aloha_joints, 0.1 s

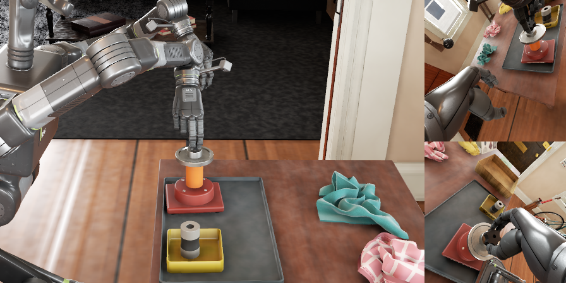R joints 134 0 -118 80 -69 105 -33, 499 -45 192, 1 0 -100, 14 -99 0, 34, tips 14 22 124, 24 71 125, 6 72 125, -10 42 56, -22 42 51. L joints 91 59 -49 110 91 -87 10, 478 235 239, 0 0 -100, -77 64 0, 56, tips 15 -11 125, 23 -82 126, 6 -82 125, -10 -40 66, -22 -39 59. Torso joints 188. Base. Camera 591 -1506 945, -3 89 -46, 100 4 2
[1.588, 1.036, -0.861, 1.926, 1.588, -1.513, 0.177, 0.59, 0.015, -0.011, 0.125, 0.023, -0.082, 0.126, 0.006, -0.082, 0.125, -0.010, -0.040, 0.066, -0.022, -0.039, 0.059, 2.335, 0.003, -2.058, 1.398, -1.208, 1.834, -0.568, 0.36, 0.014, 0.022, 0.124, 0.024, 0.071, 0.125, 0.006, 0.072, 0.125, -0.010, 0.042, 0.056, -0.022, 0.042, 0.051, 0.188, 0.000, 0.000, 0.000]

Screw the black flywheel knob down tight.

[1.588, 1.037, -0.860, 1.928, 1.589, -1.513, 0.179, 0.59, 0.015, -0.011, 0.125, 0.023, -0.082, 0.126, 0.006, -0.083, 0.125, -0.010, -0.040, 0.066, -0.021, -0.039, 0.059, 2.329, 0.003, -2.053, 1.393, -1.206, 1.839, -0.572, 0.37, 0.014, 0.022, 0.124, 0.024, 0.072, 0.125, 0.006, 0.072, 0.125, -0.010, 0.041, 0.056, -0.022, 0.042, 0.051, 0.188, 0.000, 0.000, 0.000]
